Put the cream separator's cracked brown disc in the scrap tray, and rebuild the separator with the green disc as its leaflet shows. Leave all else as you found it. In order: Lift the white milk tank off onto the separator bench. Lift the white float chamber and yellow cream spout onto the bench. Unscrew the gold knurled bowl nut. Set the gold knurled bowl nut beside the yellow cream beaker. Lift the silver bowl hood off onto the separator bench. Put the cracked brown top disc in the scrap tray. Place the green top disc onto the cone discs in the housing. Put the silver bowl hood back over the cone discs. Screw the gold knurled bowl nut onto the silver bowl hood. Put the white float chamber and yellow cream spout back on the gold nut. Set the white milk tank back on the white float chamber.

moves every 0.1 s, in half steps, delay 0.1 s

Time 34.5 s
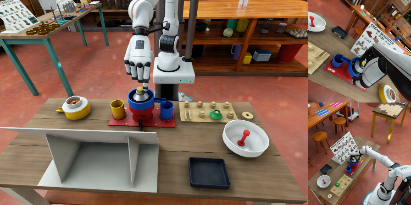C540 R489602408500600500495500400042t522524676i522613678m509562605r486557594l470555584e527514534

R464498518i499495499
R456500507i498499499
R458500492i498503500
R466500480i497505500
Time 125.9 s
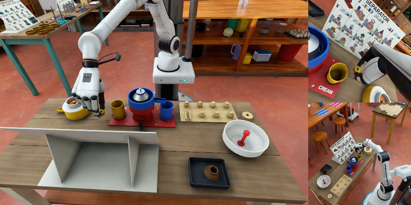C540 R439621386500600499495499400014t522542676i522589678m510564589r486560580l469559572e498524496

R571418517
R582424518
R587432519503500499500
R589432518
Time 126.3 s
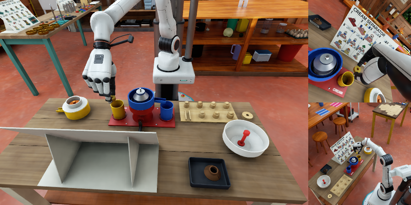C540 R456605390499600499494499400014t522542676i522589678m510564589r486560580l469559572e510517508

R588436517
R584442519
R576456517
R568468515
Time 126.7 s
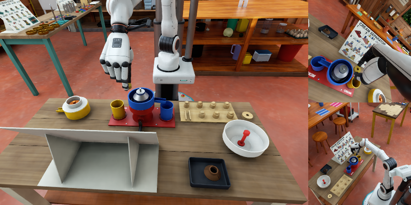C540 R474593393499600499494499400014t522542676i522589678m510564589r486560580l469559572e519515519

R554488511
R537510508
R520522505
R510520503
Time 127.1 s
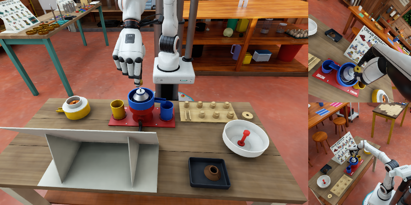C540 R483594395499600500494500400014t522542676i522589678m510564589r486560580l469559572e521514523

R503512502
hold
hold
hold
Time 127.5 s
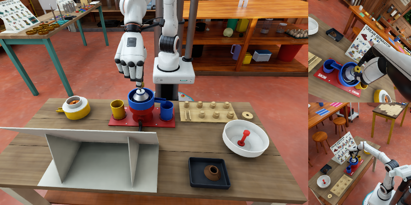C540 R483595395500600500495500400014t522542676i522589678m510564589r486560580l469559572e521514522

hold
hold
R497498501
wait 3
R500500500
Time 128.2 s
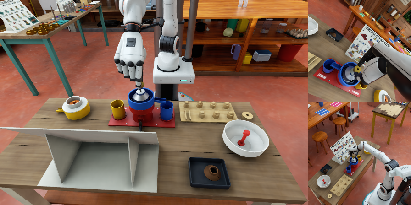C540 R483595395500600500495500400014t522542676i522589678m510564589r486560580l469559572e521514522

R499502502
R499504502
R499504502
R499506502
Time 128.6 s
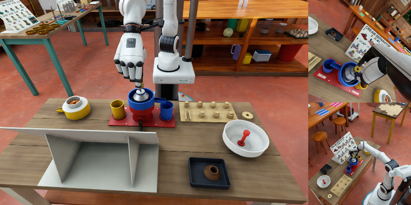C540 R483596395500600500495500400014t522542676i522589678m510564589r486560580l469559572e521514522

R499508502
R502508501
R502508501
R501508503
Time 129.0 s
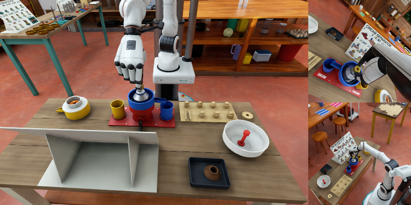C540 R483598395500600500495500400014t522542676i522589678m510564589r486560580l469559572e521514522

R499508502
R500508500
R500508500
R501506503
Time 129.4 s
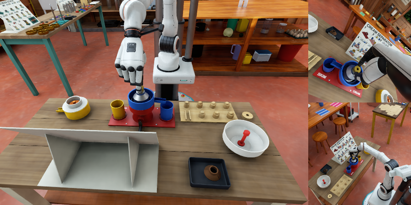C540 R483601395500600500495500400014t521542676i522589678m510564589r486560580l469559572e521514521

R499498502
hold
hold
R502498501
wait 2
Rt502508498i501492498r500501499
R501500503t501504499i501496499
Rt500499500i500501500r500499500
R501500505r500499500
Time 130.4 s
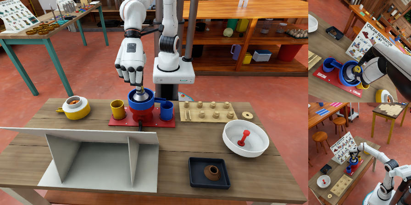C540 R483601395500600500495500400014t521542676i522590678m510564589r486561580l469559572e521514521

R501500505t500498500i500501500
R501500510t500497500i500501500
R501500514t500496500i500502500
R503500518t500491500i500509499m500501504r500499502l500499502
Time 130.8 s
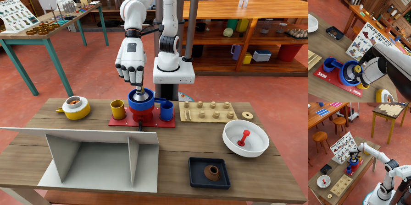C540 R483600396500600500495500400020t521539676i521595678m510564589r486560580l469559572e522514523

R504500521t500486501i500514499m500497510r500498509l501497507
R503500523t500487501i500514499m499497511r500500507l500498505
R500500519i500510499m499498510r500499505l502497505
R501500510m499500506r500500503l501498504
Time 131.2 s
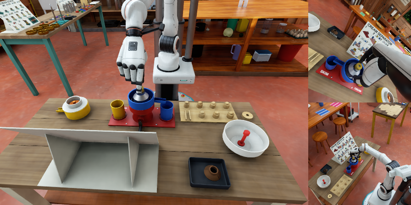C540 R483601400500600499495499400041t521525677i521613678m509561600r486558587l469557578e523514526

Ri501501500m500501504l501498504
Ri501499501r500500503
R499498502i500497501m500500501r500500503l500500502
R496498502i500496501r500500503
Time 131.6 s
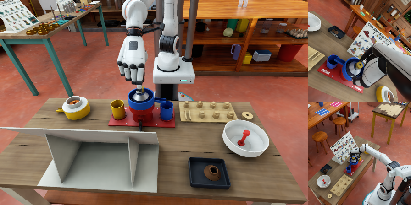C540 R484601401500600500495500400045t521523677i522616678m509562605r486558591l470554582e523514526

R484498507i500495500l500501502
R473500514i500494500r500499502
R473500526i500493500
R484500535i500492500
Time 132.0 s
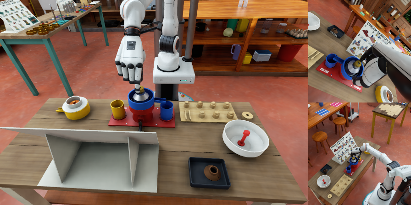C540 R480601403500600500495500400044t521523677i521615678m509562605r486557594l469555584e523514527

R501500538i500491500
R515500534i501491499
R529500526i502491499
R539500516
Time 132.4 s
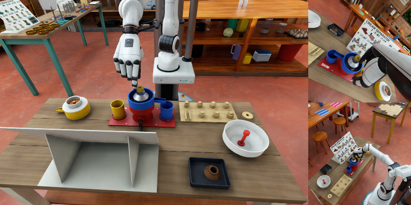C540 R479601410500600499494499400041t521523677i520608678m509561605r486557594l469555585e527514533

R543500502i502499500
R539502488i501502501
R528502477i500503501
R516500470i500504501
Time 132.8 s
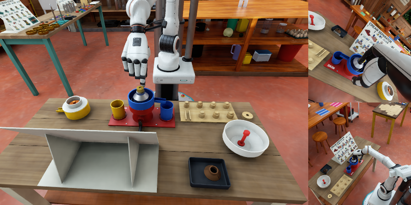C540 R488601409500600500494500400039t521523677i522604678m509562605r486557594l469555585e527515534

R501498468i499506501
R486498469i499506500
R472500476i498506500
R462500486i498507500
